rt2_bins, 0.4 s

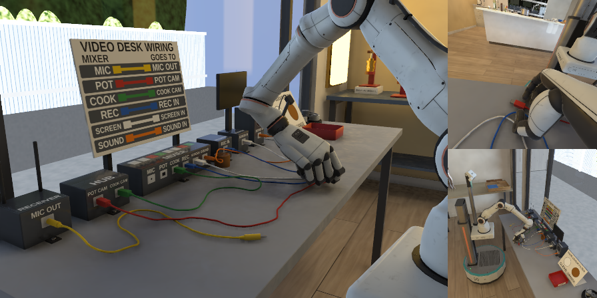R 489 -309 7, -5 -42 -91, -100 8 1, 17, tips 24 39 154, 24 94 157, 9 62 105, -14 57 94, -30 56 85. Base. Camera -19 665 372, 65 -72 -25, -74 -67 0

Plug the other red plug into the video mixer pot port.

0 134 127 138 128 128 128 222 128 128 128 128 128 128 128 128 128 128 128 128 128 128 128 128 128 128
